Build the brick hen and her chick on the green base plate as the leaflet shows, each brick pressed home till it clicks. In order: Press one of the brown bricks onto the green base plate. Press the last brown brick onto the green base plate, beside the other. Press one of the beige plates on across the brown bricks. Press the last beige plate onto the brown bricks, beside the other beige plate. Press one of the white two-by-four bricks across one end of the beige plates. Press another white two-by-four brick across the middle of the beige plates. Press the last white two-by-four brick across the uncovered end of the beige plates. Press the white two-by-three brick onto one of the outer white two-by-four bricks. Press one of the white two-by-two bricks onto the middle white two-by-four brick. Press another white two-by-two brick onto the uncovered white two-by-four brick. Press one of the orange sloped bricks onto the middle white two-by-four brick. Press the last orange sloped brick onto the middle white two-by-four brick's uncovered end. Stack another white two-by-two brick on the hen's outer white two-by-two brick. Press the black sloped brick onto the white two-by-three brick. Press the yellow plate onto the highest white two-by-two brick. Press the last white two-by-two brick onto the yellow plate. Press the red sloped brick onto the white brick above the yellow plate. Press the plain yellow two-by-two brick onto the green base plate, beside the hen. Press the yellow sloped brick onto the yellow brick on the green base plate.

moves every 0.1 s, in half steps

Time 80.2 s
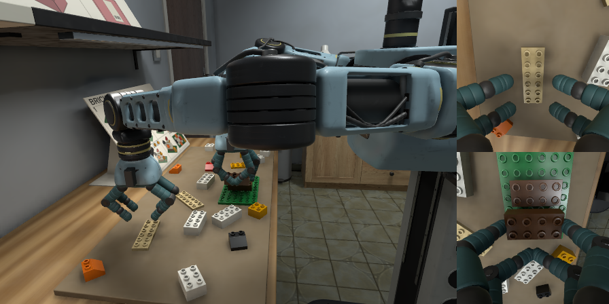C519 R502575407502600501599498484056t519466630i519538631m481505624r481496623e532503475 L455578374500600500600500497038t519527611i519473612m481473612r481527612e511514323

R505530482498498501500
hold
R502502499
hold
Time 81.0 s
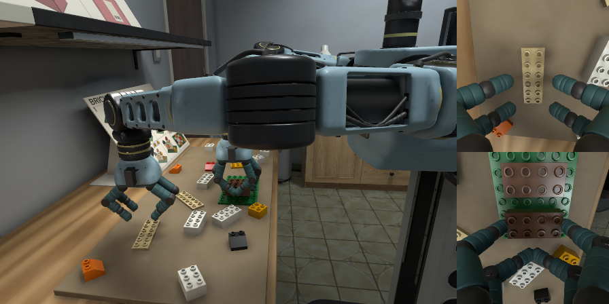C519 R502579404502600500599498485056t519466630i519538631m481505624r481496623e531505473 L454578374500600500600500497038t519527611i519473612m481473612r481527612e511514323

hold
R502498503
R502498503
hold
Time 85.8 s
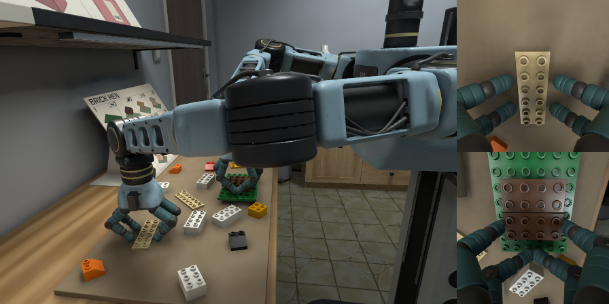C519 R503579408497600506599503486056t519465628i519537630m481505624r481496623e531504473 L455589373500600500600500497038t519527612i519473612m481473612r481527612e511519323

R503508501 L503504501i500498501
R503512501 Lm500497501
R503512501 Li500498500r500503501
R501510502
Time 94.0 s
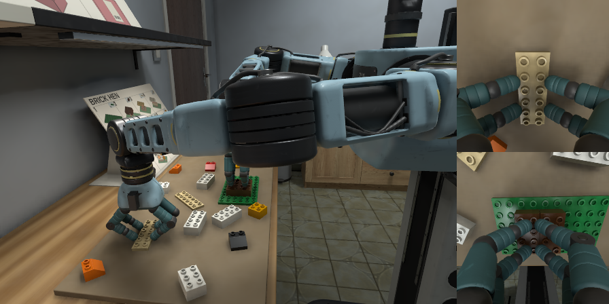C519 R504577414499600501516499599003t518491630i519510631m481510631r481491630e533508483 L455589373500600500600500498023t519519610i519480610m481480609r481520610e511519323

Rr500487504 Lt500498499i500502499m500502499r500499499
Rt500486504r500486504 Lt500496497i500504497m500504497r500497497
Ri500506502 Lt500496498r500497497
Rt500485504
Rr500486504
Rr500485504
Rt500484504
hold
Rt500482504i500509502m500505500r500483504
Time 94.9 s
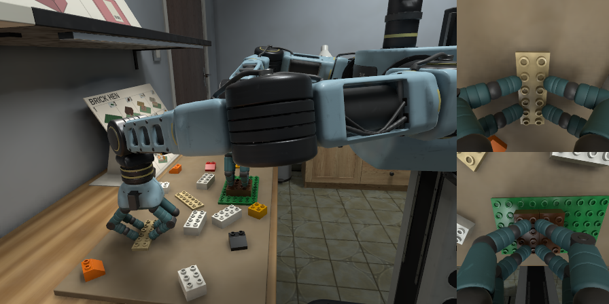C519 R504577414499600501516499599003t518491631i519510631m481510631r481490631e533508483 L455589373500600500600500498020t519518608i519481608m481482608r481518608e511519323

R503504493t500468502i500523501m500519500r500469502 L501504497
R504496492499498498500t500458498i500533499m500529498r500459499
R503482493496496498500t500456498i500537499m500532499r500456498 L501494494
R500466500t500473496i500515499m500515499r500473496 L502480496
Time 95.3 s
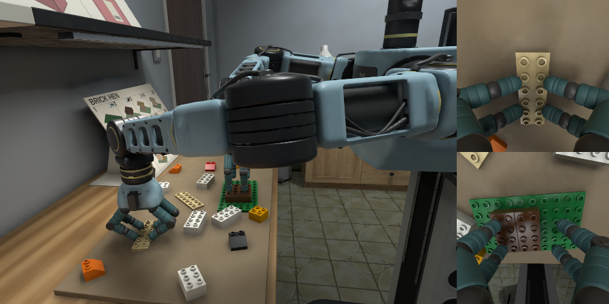C519 R504576413500600500515500599073t518451630i519540631m481536630r481454631e533507483 L454589372500600500600500498020t519518608i519482608m481482608r481518608e511519322

R491452526499482498500t500504500i500498500m500500501r500503499 L513462508
R484452556500460500500t500518502i500490501m500494501r500517501 L532446529500502500500
R474462584500432500500t500520502m500494501r500519502 L557446553500504500500
R467474601500410500500 L578456573500506500500
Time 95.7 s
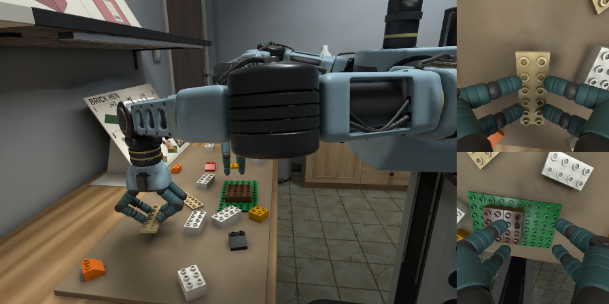C519 R500568423500600500487501599052t518465631i519533631m481533631r481465631e535505489 L460580378500600500600500496020t519518608i519482608m481482608r481518608e511515321

R464486608500394500500t500506500r500506500 L592468588499508498500
R463494606501388502500 L601478594499508498500
R466500604501390502500 L606486598499510498500
R467502599501396502500 L609492598500510500500e484488549
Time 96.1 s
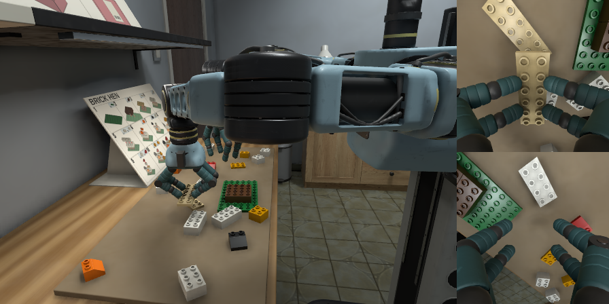C519 R493567442500600500429501571047t518469631i519532631m481532631r481468631e541508501 L477577394499600500600501491020t519518608i519482608m481482608r481518608e510513325

R470502592500410500500 L605500596502510499500e485488553
R472502584500426500500 L599504590502508499500e485492560
R477502570500448500500e518504524 L586510579501506497500
R482502555501466502500 L574512568501506497500
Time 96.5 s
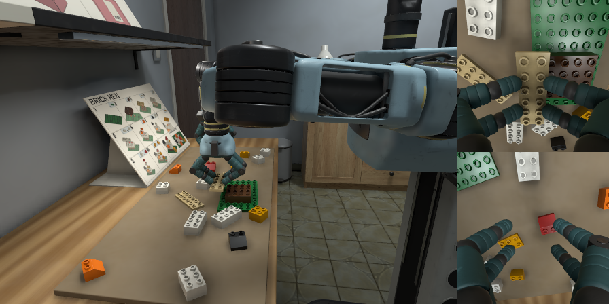C519 R488567456501600499406501535047t518469631i519532631m481531631r481468631e545510507 L493577410499600499599500487020t519518608i519482608m481482608r481518608e508511334

R489500534501482502500 L560514554
L545514539
L528510524
hold
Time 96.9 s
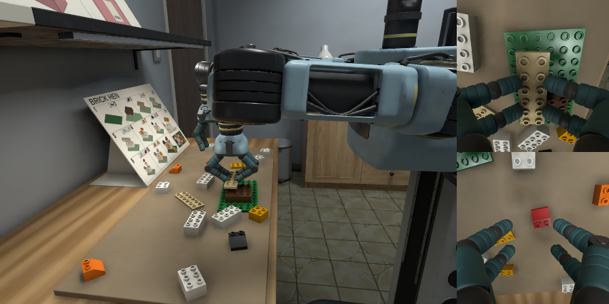C519 R487568459500600499405500530047t518469631i519532631m481531631r481468631e546510508 L501580417500600500599500485020t519518608i519482608m481482608r481518608e506512342

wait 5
L502500499
hold
hold
L499498481501498502500
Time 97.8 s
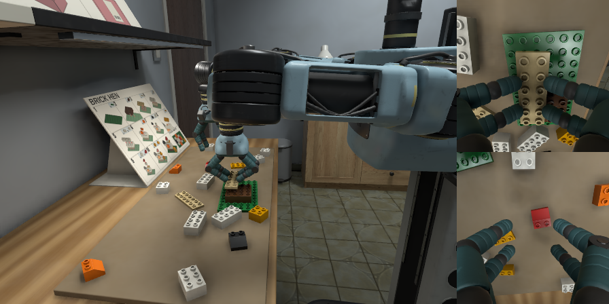C519 R487568459500600500405500530047t518469631i519532631m481531631r481468631e546510508 L501580417500600500599500485020t519518608i519482608m481482608r481518608e506512342

L497498466501494502500
L495498453500492500500
L496498455500492500500
L498498468
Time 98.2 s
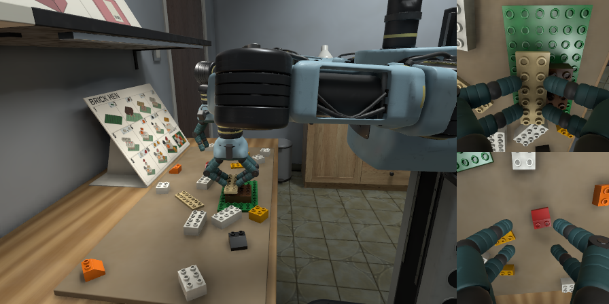C519 R487568459500600500405500530047t518469631i519532631m481531631r481468631e546510508 L500580410500600501599500489020t519518608i519482608m481482608r481518608e507512335

hold
hold
Lt500497499r500498500
hold
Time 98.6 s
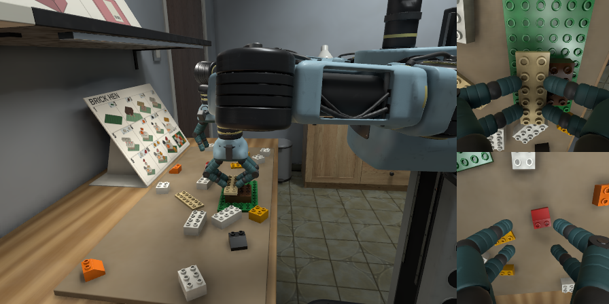C519 R487568459500600500405500530047t518469631i519532631m481531631r481468631e546510508 L500580409500600500599500490020t519518609i519481608m481482608r481518608e508512333

hold
L502502499
L502506499
L502508499
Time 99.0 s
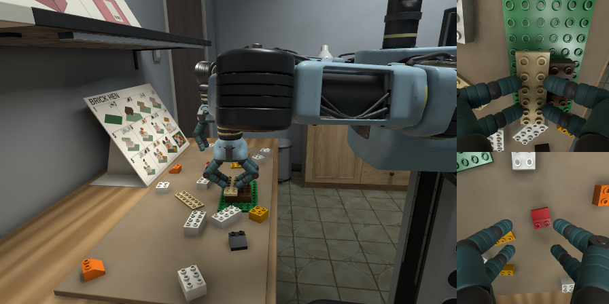C519 R487568459500600500405500530047t518469631i519532631m481531631r481468631e546510508 L500580409500600500599500490020t519518609i519482608m481482608r481518609e508512333

L502508499
L502508499
L502510499
L502514499
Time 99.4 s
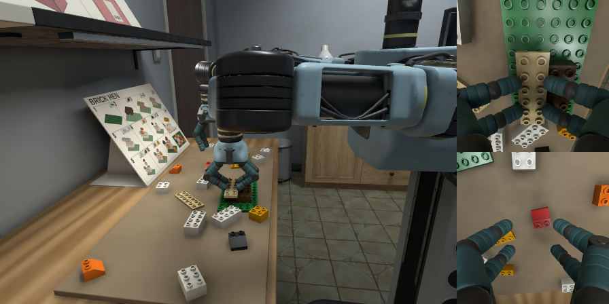C519 R487568459500600500405500530047t518469631i519532631m481531631r481468631e546510508 L500582409500600500599500490020t519518609i519481608m481482608r481518609e507512334

L502522499
L502530499501500497500
L502536499i500504499r500497499
R499500498 L502532499
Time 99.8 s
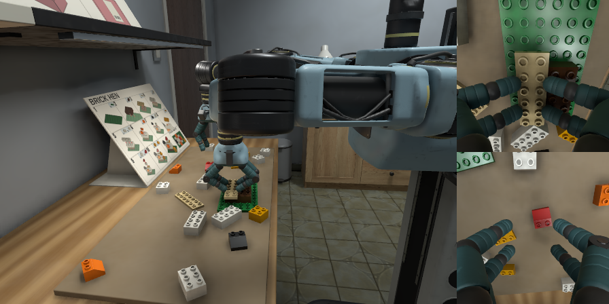C519 R488567459500600500405500530047t518469631i519532631m481531631r481468631e546510508 L500583409500600501599500490020t519517607i519481607m481481607r481517607e507513334

hold
hold
hold
L502514499t500499500i500503500m500503500r500498500
L502500499i500501500m500501500r500499500
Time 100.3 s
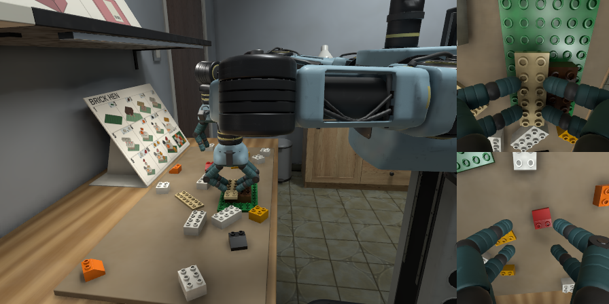C519 R487568459500600500405500530047t518469631i519532631m481531631r481468631e545510508 L500583409501600501599499490020t519517607i519481607m481481606r481518606e507514333

L502496499t500501500i500499500m500499500r500501500
L502494499498500501500t500503500i500497500m500497500r500503500
L502492499t500505500i500495501m500496501r500505500
L503488498t500505501i500496501r500504501
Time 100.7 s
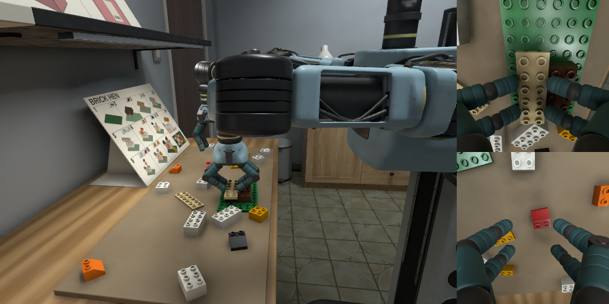C519 R487568459500600500405500530047t518469631i519532631m481531631r481468631e546510508 L500582409501600500599499490027t519521607i519478607m481479607r481521607e507513334

L500474500t500504502i500497502m500497502r500504502
L492462498500496500500t500503502i500498502m500497502r500503502
L464460500500476500500r500503502
L432470499500454500500i500499501
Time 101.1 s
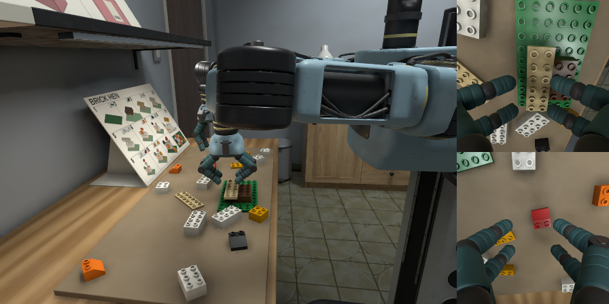C519 R487567459500600500405500530047t518469631i519532631m481531631r481468631e546510508 L496576409501600500600499498033t519525609i519476609m481476609r481524609e508511333

L412488501500430500500m500499501
L405502501500418500500m500499501
L409508501499420503500
L418510499499432503500i500499500
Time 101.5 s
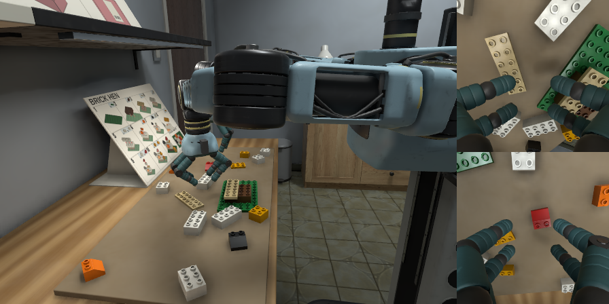C519 R487568459500600500405500530047t518469631i519532631m481531631r481468631e546510508 L480576409501600500590499543033t519525609i519475609m481475610r481525609e507512337

L434508498499452503500
L451506499499470503500
L473502499499484503500
hold
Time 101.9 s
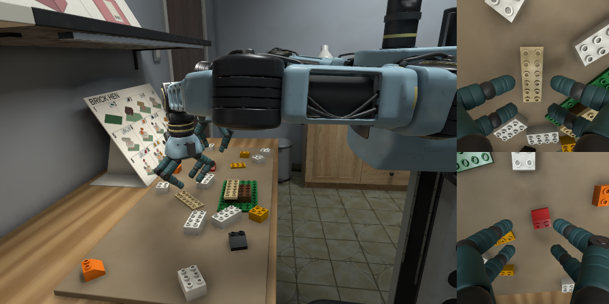C519 R487568459500600500405500530047t518469631i519532631m481531631r481468631e546510508 L471577409500600500581500559034t519525609i519475609m481475610r481525609e506513341

hold
hold
L504516495t500502502i500498502m500498502r500502502
L504534492e498510501
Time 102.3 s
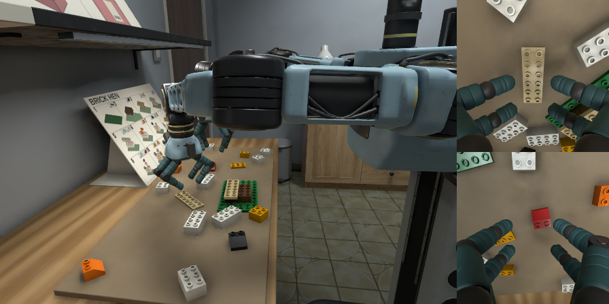C519 R487567459500600500405500530047t518469631i519532631m481531631r481468631e546510508 L471579408500600500581500559035t519526610i519474610m481474610r481526610e506513341

L506550491t500502502r500502502
L504554495
L503550498
L503538501
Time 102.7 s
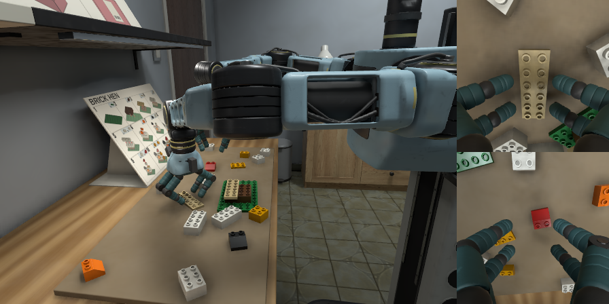C519 R487568459500600500405500530047t518469631i519532631m481531631r481468631e546510508 L472588408500600500581500559038t519527612i519473611m481473611r481527611e506516341

L503522501
hold
hold
hold
Lt500497498i500503498m500503498r500497498
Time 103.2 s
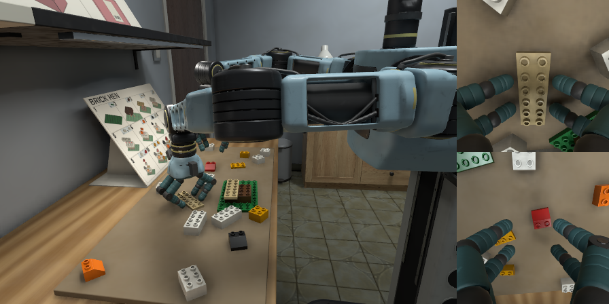C519 R487568459500600500405500530047t518469631i519532631m481531631r481468631e546510508 L472589408500600500581500559038t519527611i519473611m481473611r481527611e506518341

hold
hold
L503498498t500497499i500503499m500504499r500496499
L503498498t500496499i500504499m500504499r500496499
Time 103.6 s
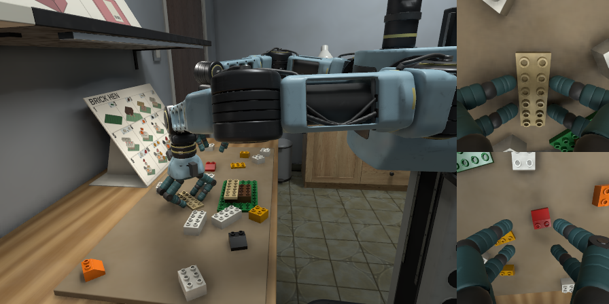C519 R487568459500600500405500530047t518469631i519532631m481531631r481468631e546510508 L472590408500600500581500559031t519523609i519476609m481476609r481523609e506518341

Lt500495500i500505500m500504500r500495500
L502500499t500495500i500505500m500505500r500495500
Lt500501500i500499500m500505500r500499500
L502502499t500499498i500502498m500502498r500498498
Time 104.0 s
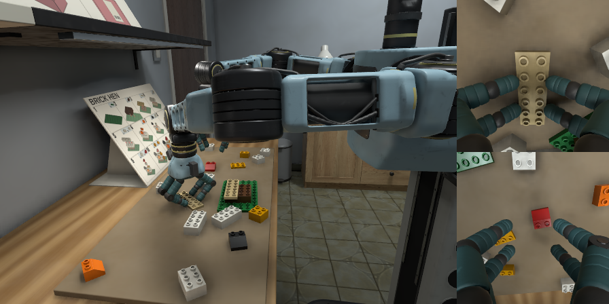C519 R487567459500600500405500530047t518469631i519532631m481531631r481468631e546510508 L472589408500600500581500559026t519521609i519478610m481480610r481521610e506518341

Lt500498498i500505497m500504497r500496497
Lm500503497
Li500504498
Lm500502499r500497499
Lt500498499i500503499m500503499r500497499
Lt500498500m500502500
hold
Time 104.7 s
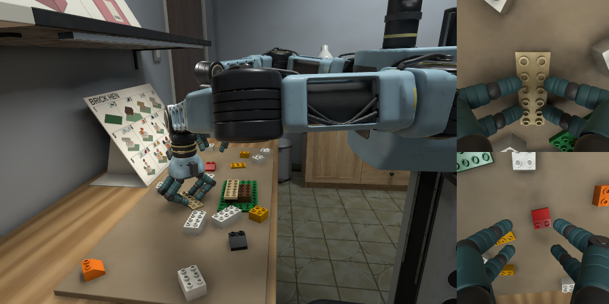C519 R487568459500600500405500530047t518469631i519532631m481531631r481468631e546510508 L472589408500600500581500559021t519518607i519481607m481481607r481518607e506518341

R501500497
R497498485
R494498470 L499504498
R492496462 Lm500503499
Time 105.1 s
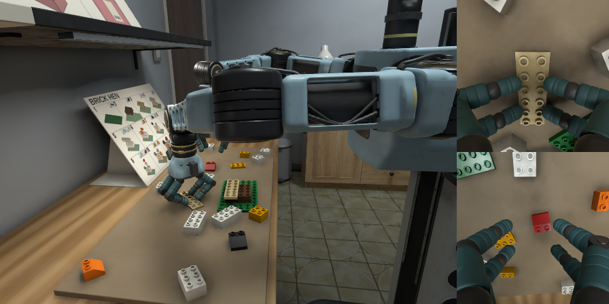C519 R486567456500600500405500530047t518469631i519532631m481531631r481468631e545510507 L472589408500600500581500559020t519518608i519481608m481481607r481518607e506518341

R493498464 L499502498
L500490500
R498500489 L503474498
L519452499500508500500
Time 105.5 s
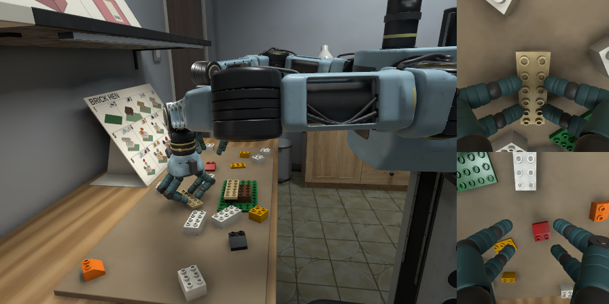C519 R485567452500600500405501530047t518469631i519532631m481531631r481468631e542510504 L472587407500600500581500559020t519518608i519482608m481482607r481518608e506517341

L539438501500520500500
L572438500500542500500
L599448501499562498500
L617466499499576498500
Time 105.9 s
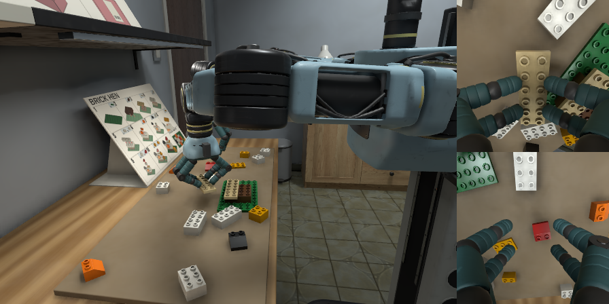C519 R485567452500600500405500530047t518469631i519532631m481531631r481468631e542510504 L484577408499600500594501535020t519518608i519482608m481482607r481518608e507512336

L620482500499578498500
L608498500501566497500
L594508500501552497500
L572516500501536497500e500500500
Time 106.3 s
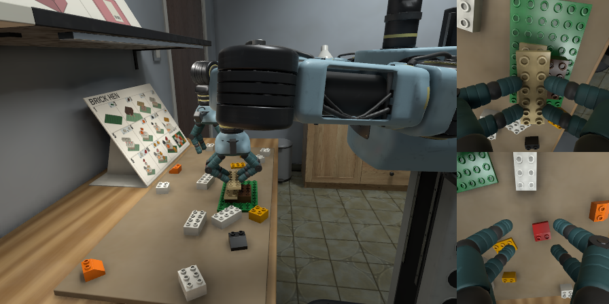C519 R485567452500600500405500530047t518469631i519532631m481531631r481468631e542510504 L502576408499600500600501497020t519518608i519482608m481482607r481518608e508511332

L553518501499522498500
L532512501
hold
hold
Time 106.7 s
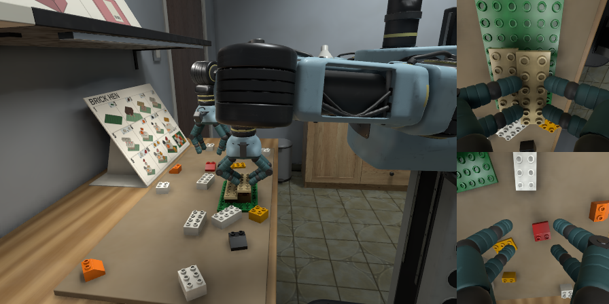C519 R485567452500600500405500530047t518469631i519532631m481531631r481468631e542509504 L508578408500600500600500491020t519518608i519482608m481482607r481518608e508511333

hold
hold
L502508499502502499500
L502516496
L502518496
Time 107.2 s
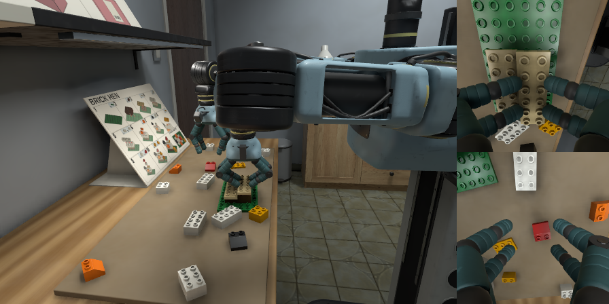C519 R485567452500600500405500530047t518469631i519532631m481531631r481468631e542509504 L508580408501600500599499490020t519518608i519482608m481482607r481518608e508511332

L502512499502500499500
L502506499
L502504499
hold
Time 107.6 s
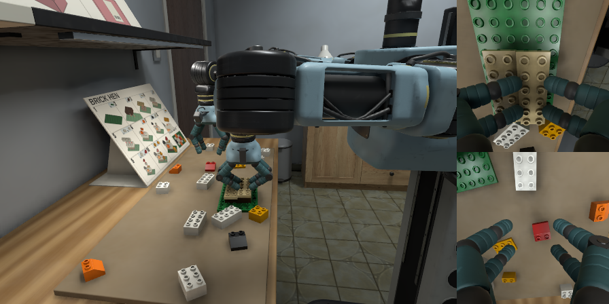C519 R485567452500600500405500530047t518469631i519532631m481531631r481468631e542509504 L508581408501600501599499490020t519518608i519482608m481482607r481518608e508512332

hold
Lt500498499i500501500m500501500r500498499
Lt500499500r500499500
L502498499t500501500i500499500m500499500r500501500
Lt500503500i500497500m500497500r500503500
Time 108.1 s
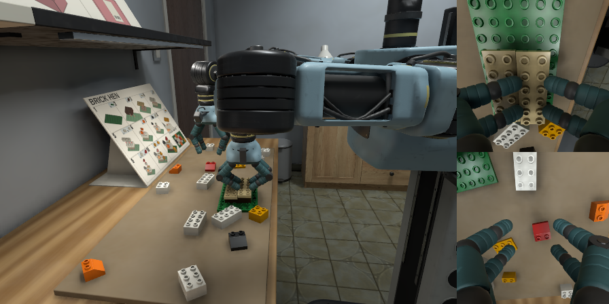C519 R485567452500600500405500530047t518469631i519532631m481531631r481468631e542509504 L508581408501600501599499490021t519519609i519482608m481482607r481519608e508512332

L502494499
L502488499
L500486500t500502500
L500486500i500499501m500499501r500501501
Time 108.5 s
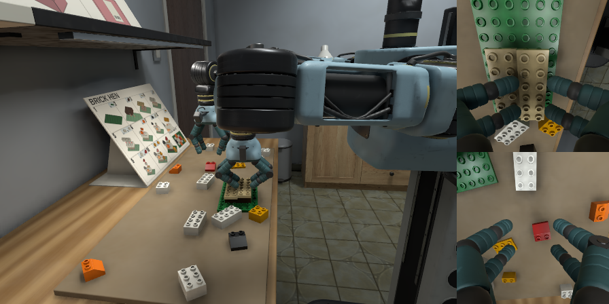C519 R485567452500600500405500530047t518469631i519532631m481531631r481468631e542509504 L508580408501600501599499490027t519522608i519479608m481479607r481521608e508512332

L503490501i500499501m500499501
L503494501r500501501
Lm500499501
hold
Li500499500
L502498499t500495500i500506500m500505500r500494500
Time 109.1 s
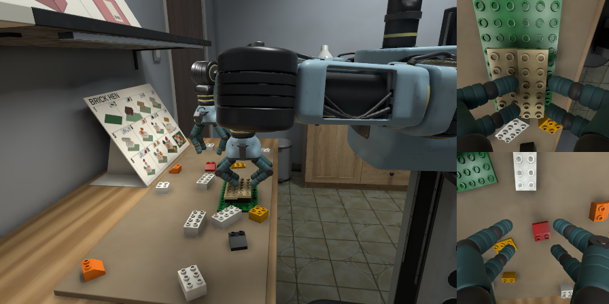C519 R485567452500600500405500530047t518469631i519532631m481531631r481468631e542509504 L508579408501600501599499490028t519522609i519478609m481478609r481522609e508511332

L502496499498500501500t500489500i500511500m500511500r500489500
L503494501t500493500i500507500m500507500r500493500
L501496502t500499500i500503499m500503499r500497499
L501500502499500503500t500496500i500504500m500504500r500496500
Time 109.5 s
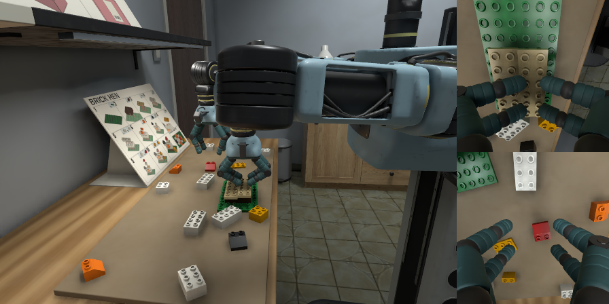C519 R485567452500600500405500530047t518469631i519532631m481531631r481468631e542509504 L508578408501600500599499490013t519515609i519486608m481486608r481514609e508511332

L502504499t500499500i500502499m500502499r500498499
Lt500497499i500504498m500504498r500496498
L502504499500500500500t500499500i500501500m500501500r500499500
L502504499t500498499i500502499m500502499r500497499
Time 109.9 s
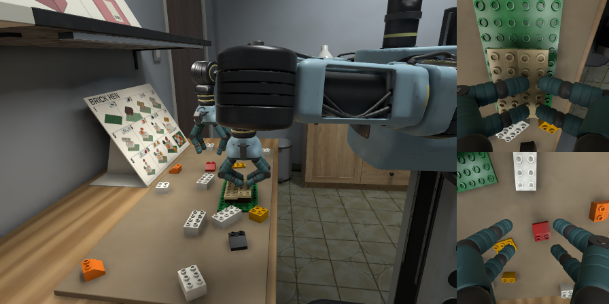C519 R485567452500600500405500530047t518469631i519532631m481531631r481468631e542509504 L508579408500600500600500490007t519512608i519489608m481489608r481511608e508511332

L500506500t500500501i500500501m500500501r500500501
L503508501t500499499i500502499m500502499r500497499
L503510501t500500501i500500501m500500501r500500501
L502514499t500498499i500503499m500503499r500497499
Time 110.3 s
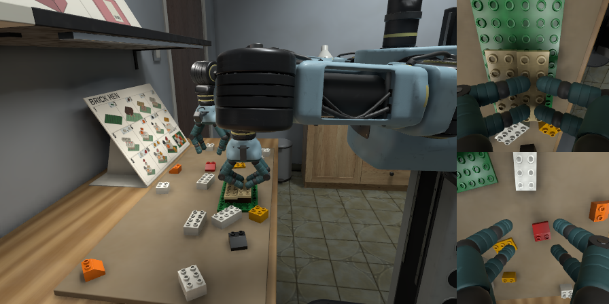C519 R485567452500600500405500530047t518469631i519532631m481531631r481468631e542509504 L508580408500600500600500490005t519511608i519490608m481490607r481509608e508512333

L502518499
L502524499
L502530499t500499501
L501536497
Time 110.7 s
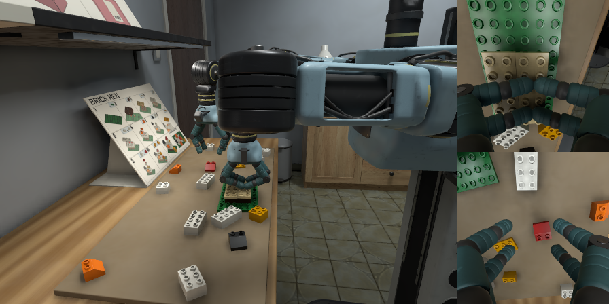C519 R486567452500600500405500530047t518469631i519532631m481531631r481468631e542509504 L508582408500600501599500490000t519508605i519493605m481493605r481506604e508513333

L499532498
hold
hold
hold
L499510498t500503503m500499503r500502503
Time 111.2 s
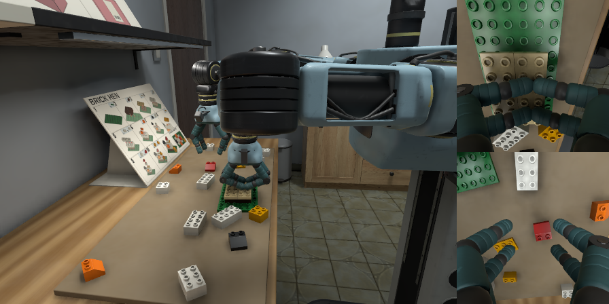C519 R486567452500600500405500530047t518469631i519532631m481531631r481468631e542510503 L508582408499600502599501489000t519507604i519493605m481493604r481505604e508513332

L502490499t500506504i500495503m500495504r500506504
L501472497497496499500t500510505i500490504m500491505r500511505
L498456494497488499500t500510504i500489504m500490504r500511504
L494452487500462500500m500492502r500508502
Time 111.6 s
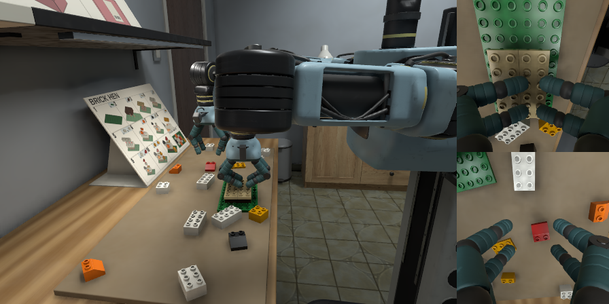C519 R485568452500600500405501530047t518469631i519532631m481531631r481468631e542510504 L507579408500600500600500492013t519515609i519486608m481486608r481514608e508511332

L486462483500434500500i500496501
L479474476500408500500e508484480
R501500497 L473482474499392498500e508484480
R498502482 L472488473500384500500e509484482
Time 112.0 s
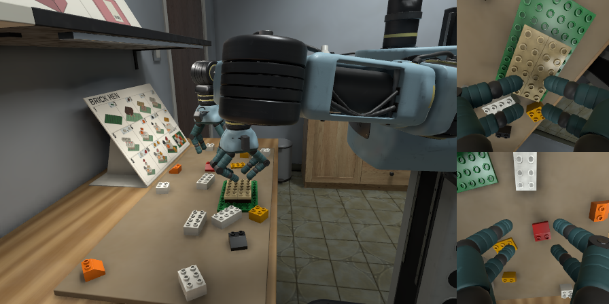C519 R485567452500600500405500530047t518469631i519532631m481531631r481468631e542509504 L504573404500600500592500540020t519518609i519482609m481482609r481518609e509508328

R494506463 L475492473500382500500
R491512439 L478494474498382501500
R487518422 L479496476500380500500
R486520421 L477496477500380500500
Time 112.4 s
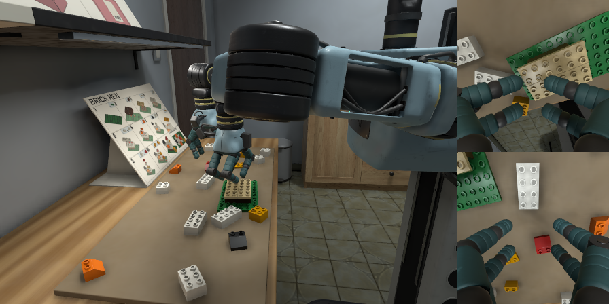C519 R484569443501600500405501530047t518469631i519532631m481531631r481468631e538510497 L499572400500600500543500590020t519518609i519482609m481482609r481518609e511507325

R486520425 L478498478500380500500
R491514439 L478498478498380501500e505494489
R493508454 L479498480498380501500e506488491
R497502473 L481498482498380501500
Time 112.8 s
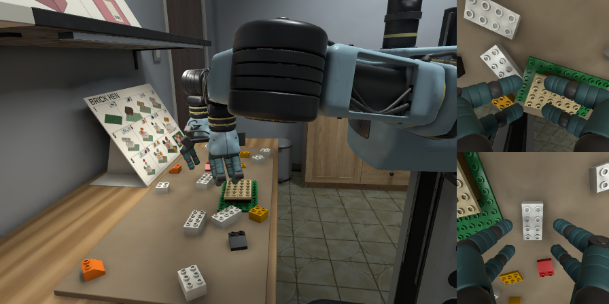C519 R481572432501600500405501530047t518469631i519532631m481531631r481468631e534512488 L495572396500600500471500596020t519518609i519482609m481482609r481518609e512506322

L482498481500380500500
L481498479500380500500
R503500501 L479498480500380500500
L479500480500382500500
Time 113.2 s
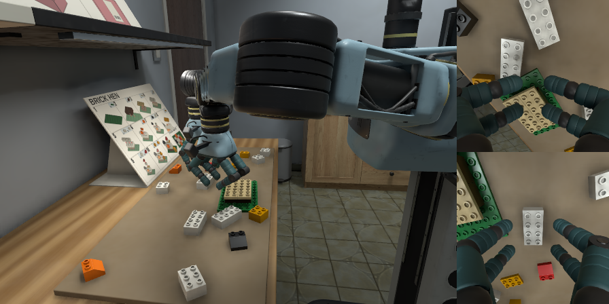C519 R481572430500600500405500530047t518469631i519532631m481531631r481468631e533512486 L491571392500600500414500552020t519518609i519482609m481482609r481518609e514505319

L479500480499382498500e504494495
L480500477499380498500e506490494
R503498501 L478500478500380500500
L478500478498380501500
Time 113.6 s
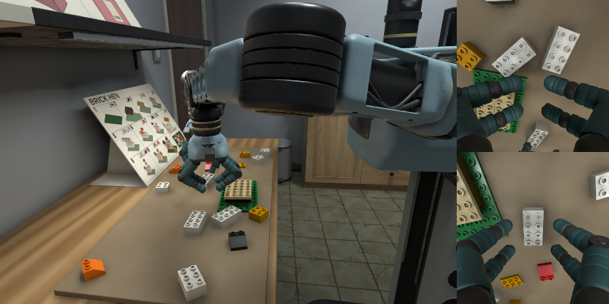C519 R481572430500600500405500530047t518469631i519532631m481531631r481468631e533512486 L487572388501600500402501481020t519518609i519482609m481482609r481518609e515504318

L477502477498382501500
L476500475498386501500
L474500476500392500500
L476500478500406500500
